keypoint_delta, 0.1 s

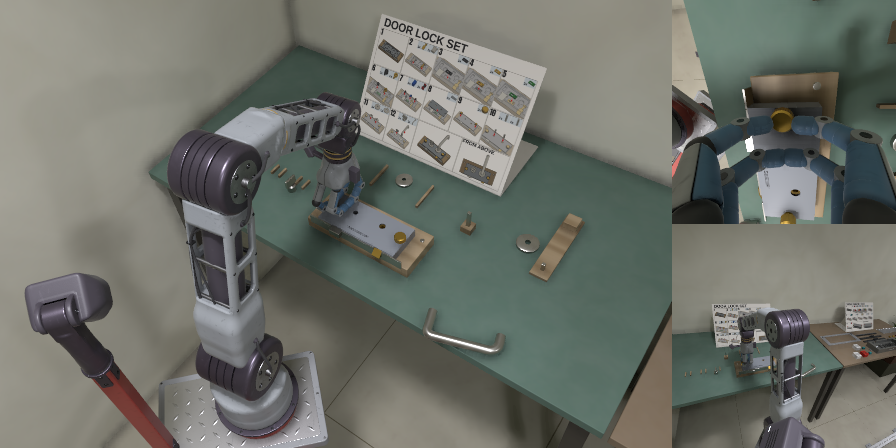R -98 1079 936, -7 100 -7, 62 10 78, 17, tips 19 -18 131, 18 15 130, -18 6 127, -18 -6 126. Base. Camera 1143, -8 77 63, 100 10 0

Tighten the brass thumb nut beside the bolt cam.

R491501496501502520497498477t499509494i500491497m500499499r500501500 B500500500
